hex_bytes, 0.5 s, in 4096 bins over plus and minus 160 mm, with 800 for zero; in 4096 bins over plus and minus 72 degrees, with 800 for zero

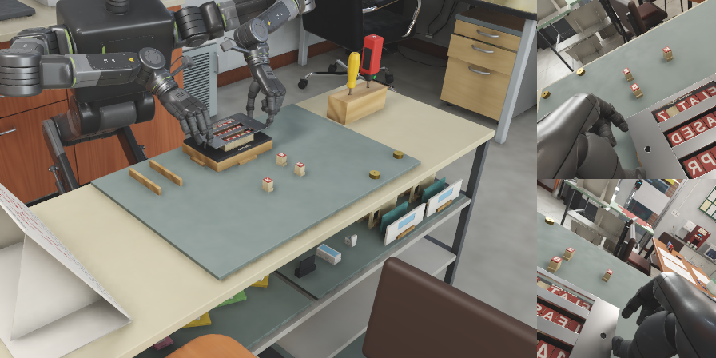R -125 709 1335, 34 93 -15, 63 -34 -70, 14, tips 14 26 124, 15 67 126, 6 43 74, -10 40 66, -22 39 60. L 8 716 1476, -17 97 -17, -70 0 71, 32, tips 15 -14 125, 15 -79 126, 6 -44 74, -10 -40 66, -21 -40 59. Base. Camera 793, 2 52 85, 100 -4 0

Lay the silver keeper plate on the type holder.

7E17F08127EF7FC80BDF580B81080080080080080080080080080080080080080080E80480380A800802A8E8017FE7F28017FC7EE800800800800800800800800800800800800
